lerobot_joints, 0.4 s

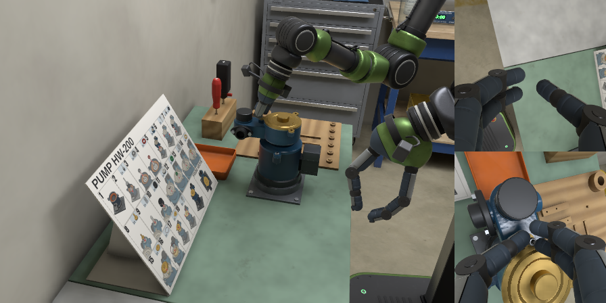R joints -30 20 97 -2 -92 130, 573 -27 219, 20 -48 -85, -36 -85 40, 1, tips 0 -9 146, 12 8 146, -12 11 147. L joints 50 -6 138 43 -92 115, 399 457 293, 34 25 -91, 87 -45 20, 13, tips 0 15 145, 12 -14 147, -12 -15 147. Torso joints 723. Base. Camera 590 1042 740, 5 -85 -52, -100 -7 2
{"right_j1.pos": -29.8, "right_j2.pos": 19.8, "right_j3.pos": 97.3, "right_j4.pos": -2.3, "right_j5.pos": -92.3, "right_j6.pos": 130.4, "right_grip.pos": 1, "right_thumb_x.pos": 0.0, "right_thumb_y.pos": -8.7, "right_thumb_z.pos": 145.8, "right_index_x.pos": 11.5, "right_index_y.pos": 7.9, "right_index_z.pos": 145.9, "right_middle_x.pos": -11.5, "right_middle_y.pos": 11.2, "right_middle_z.pos": 147.4, "left_j1.pos": 49.5, "left_j2.pos": -5.9, "left_j3.pos": 138.4, "left_j4.pos": 43.3, "left_j5.pos": -92.4, "left_j6.pos": 115.2, "left_grip.pos": 10, "left_thumb_x.pos": 0.0, "left_thumb_y.pos": 15.3, "left_thumb_z.pos": 145.2, "left_index_x.pos": 11.5, "left_index_y.pos": -14.0, "left_index_z.pos": 146.8, "left_middle_x.pos": -11.5, "left_middle_y.pos": -15.1, "left_middle_z.pos": 147.0, "t1.pos": 722.9, "forward.pos": 0.0, "left.pos": 0.0, "turn_left.pos": 0.0}

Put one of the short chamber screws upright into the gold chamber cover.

{"right_j1.pos": -29.8, "right_j2.pos": 19.6, "right_j3.pos": 96.9, "right_j4.pos": -2.2, "right_j5.pos": -91.6, "right_j6.pos": 130.3, "right_grip.pos": 0, "right_thumb_x.pos": 0.0, "right_thumb_y.pos": -6.4, "right_thumb_z.pos": 145.5, "right_index_x.pos": 11.5, "right_index_y.pos": 8.0, "right_index_z.pos": 145.9, "right_middle_x.pos": -11.5, "right_middle_y.pos": 7.8, "right_middle_z.pos": 146.4, "left_j1.pos": 49.5, "left_j2.pos": -5.9, "left_j3.pos": 138.4, "left_j4.pos": 43.3, "left_j5.pos": -92.4, "left_j6.pos": 115.2, "left_grip.pos": 10, "left_thumb_x.pos": 0.0, "left_thumb_y.pos": 14.6, "left_thumb_z.pos": 144.4, "left_index_x.pos": 11.5, "left_index_y.pos": -14.2, "left_index_z.pos": 146.9, "left_middle_x.pos": -11.5, "left_middle_y.pos": -15.5, "left_middle_z.pos": 146.9, "t1.pos": 722.9, "forward.pos": 0.0, "left.pos": 0.1, "turn_left.pos": 0.0}
